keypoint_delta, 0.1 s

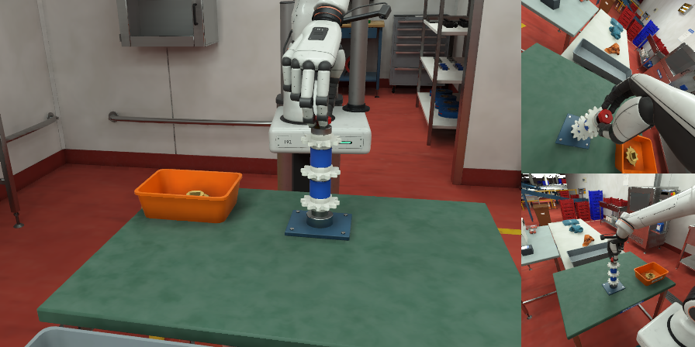R 123 260 1038, -1 100 1, -42 0 -91, 36, tips 22 38 177, 34 95 178, 9 95 178, -14 57 94, -31 56 84. Base. Camera 517, -1 35 94, 100 2 0

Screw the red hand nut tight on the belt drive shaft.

R499499500490500497511499500t500503500i500496500m499500500r500500499l500500500 B500500500
